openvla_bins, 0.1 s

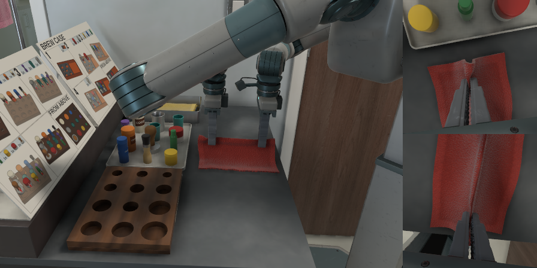R 194 27 1072, -2 89 46, 8 -46 89, 5. L 35 20 1082, -1 89 46, 7 -46 89, 5. Base. Camera 571, 1 -89 -46

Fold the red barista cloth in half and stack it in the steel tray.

127 116 123 128 128 128 4 127 117 123 128 128 128 5 128 128 128
